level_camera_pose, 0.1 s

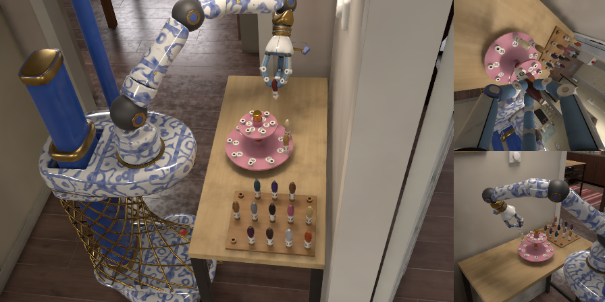R 71 1016 1246, -17 77 -61, -24 -63 -74, 14, tips 0 -12 145, 14 8 146, -15 8 146. Base. Camera 2070, -6 73 68, 100 9 0
R518754561483577439476437426014t500500500i500500500m500500500 B500500500

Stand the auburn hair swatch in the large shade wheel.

R517761561483578439476437426000t500504498i487497494m513496494
